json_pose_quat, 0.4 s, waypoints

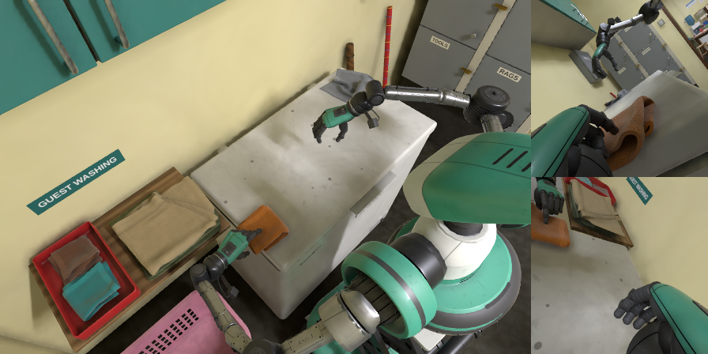R 518 -102 1001, 5 6 -100, 56 83 8, 49, tips 15 15 124, 21 79 125, 4 79 125, -13 80 121, -28 81 109. L 426 298 846, 13 -62 -77, -18 75 -63, 53, tips 15 0 125, 15 -94 125, 6 -44 74, -10 -40 66, -22 -39 60. Base. Camera 6 502 1906, 47 -31 -83, -59 -80 -4
{"right": {"position": [0.518, -0.102, 1.001], "rotation": [0.014, 0.293, 0.955, 0.038], "gripper": 0.049, "thumb": [0.015, 0.015, 0.124], "index": [0.021, 0.079, 0.125], "middle": [0.004, 0.079, 0.125], "ring": [-0.013, 0.080, 0.121], "little": [-0.028, 0.081, 0.109]}, "left": {"position": [0.426, 0.298, 0.846], "rotation": [0.031, -0.110, 0.936, -0.334], "gripper": 0.053, "thumb": [0.015, 0.000, 0.125], "index": [0.015, -0.094, 0.125], "middle": [0.006, -0.044, 0.074], "ring": [-0.010, -0.040, 0.066], "little": [-0.022, -0.039, 0.060]}, "base": [0.000, 0.000, 0.000]}

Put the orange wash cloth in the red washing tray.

{"right": {"index": [0.021, 0.077, 0.125], "ring": [-0.013, 0.080, 0.122], "little": [-0.028, 0.082, 0.109]}, "left": {"position": [0.424, 0.313, 0.845], "gripper": 0.052, "thumb": [0.015, -0.001, 0.125], "index": [0.015, -0.093, 0.126], "ring": [-0.010, -0.041, 0.066], "little": [-0.021, -0.039, 0.059]}, "base": [0.000, 0.000, -0.001]}
